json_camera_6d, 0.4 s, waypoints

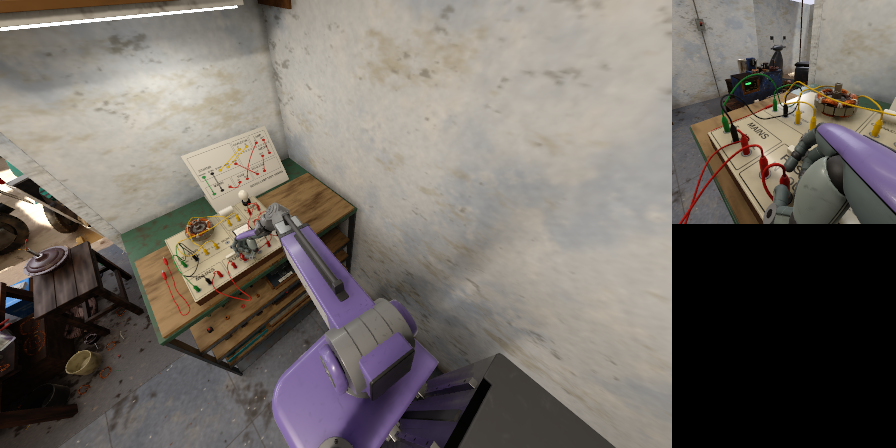R -357 132 861, -19 96 22, -95 -24 20, 4, tips 18 31 104, 18 65 105, 6 36 87, -9 31 79, -19 32 71. Base. Head -42 50. Camera 1673, 0 -65 -76
{"arm": {"position": [-0.357, 0.132, 0.861], "rotation": [-0.249, 0.172, -0.953, -0.949, -0.239, 0.204], "gripper": 0.004, "thumb": [0.018, 0.031, 0.104], "index": [0.018, 0.065, 0.105], "middle": [0.006, 0.036, 0.087], "ring": [-0.009, 0.031, 0.079], "little": [-0.019, 0.032, 0.071]}, "base": [0.000, 0.000, 0.000], "head": [-0.734, 0.866]}

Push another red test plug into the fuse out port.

{"arm": {"position": [-0.357, 0.132, 0.861], "rotation": [-0.249, 0.171, -0.953, -0.949, -0.239, 0.205], "gripper": 0.000, "thumb": [0.018, 0.036, 0.104], "index": [0.020, 0.056, 0.103], "middle": [0.006, 0.037, 0.086], "ring": [-0.009, 0.031, 0.078], "little": [-0.018, 0.032, 0.070]}, "base": [0.000, 0.000, 0.000], "head": [-0.734, 0.866]}
